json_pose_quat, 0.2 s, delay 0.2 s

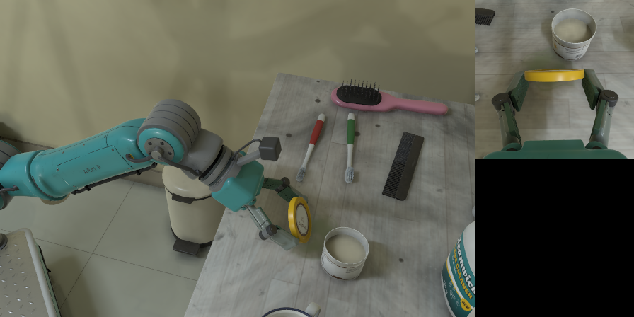R 845 -505 40, 57 -59 -57, -70 -71 3, 71. Camera 559 -841 619, 34 61 -72, 87 -49 0
{"arm": {"position": [0.845, -0.505, 0.040], "rotation": [0.188, 0.824, -0.328, 0.423], "gripper": 0.071}}

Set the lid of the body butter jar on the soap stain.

{"arm": {"position": [0.847, -0.507, 0.031], "rotation": [0.179, 0.820, -0.337, 0.427], "gripper": 0.061}}
